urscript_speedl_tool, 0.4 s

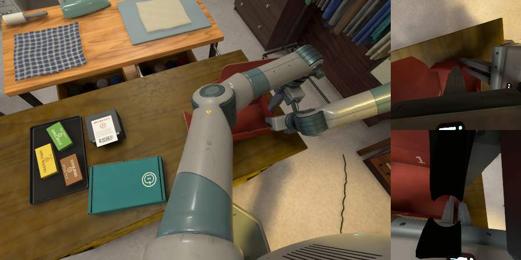R 363 741 403, -7 86 50, 97 -5 23, 10. L 353 685 430, 1 100 -1, 27 -1 -96, 0. Base. Camera 781, 5 91 42, 100 -5 0

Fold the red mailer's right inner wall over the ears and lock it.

speedl(in_tool([0.000, 0.000, 0.000, 0.00, 0.00, 0.00]), a=5) # right
rq_move(240) # right
speedl(in_tool([-0.001, -0.001, 0.042, 0.00, 0.00, 0.00]), a=5) # left
rq_move(255) # left
set_base([0.000, 0.000, 0.000])
